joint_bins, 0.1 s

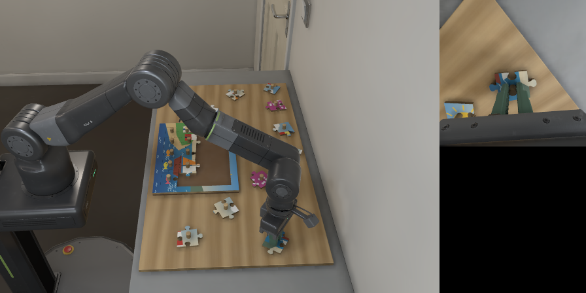R joints 16 66 48 0 66 21, 702 -247 33, 0 1 -100, -60 -80 -1, 12. Torso joints 506. Base. Camera 521 -913 975, 4 74 -67, 100 -6 -1

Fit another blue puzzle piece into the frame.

128 123 128 127 132 128 0 128 128 128 128
